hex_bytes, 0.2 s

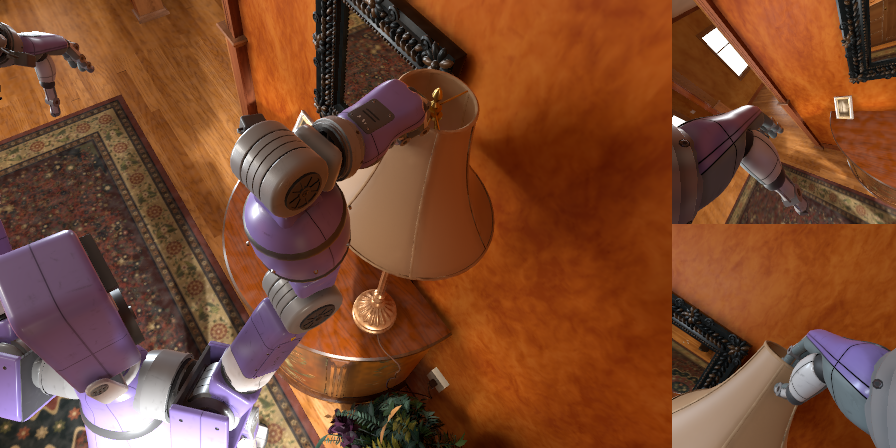R 97 436 391, 42 82 38, 64 -57 52, 7, tips 15 37 123, 23 62 124, 6 56 125, -10 43 56. L -474 610 638, 0 100 0, -20 0 -98, 96, tips 15 12 123, 21 -106 124, 4 -106 125, -13 -107 122. Camera 1246, 3 87 50, 100 -3 0

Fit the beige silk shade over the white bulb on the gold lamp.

7FD7E2827800800800FE9800800800800800800800800800800800800800800800800800800000800800800800800800800800800800800800
